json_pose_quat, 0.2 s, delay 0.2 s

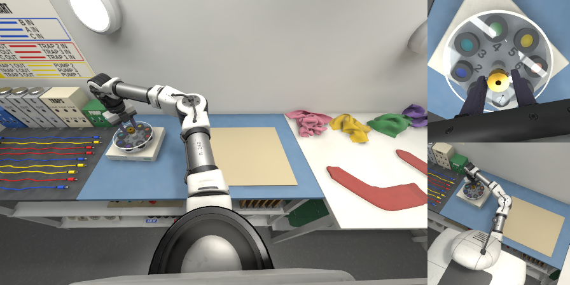R 746 377 117, 0 0 -100, 75 -66 1, 39. Base. Head -2 50. Camera 247 -2 600, 64 -2 -76, -3 -100 0
{"arm": {"position": [0.746, 0.377, 0.117], "rotation": [0.003, 0.911, 0.413, 0.001], "gripper": 0.039}, "base": [0.000, 0.000, 0.000], "head": [-0.033, 0.870]}

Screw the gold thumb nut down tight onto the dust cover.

{"arm": {"rotation": [0.003, 0.912, 0.410, 0.001], "gripper": 0.016}, "head": [-0.032, 0.869]}
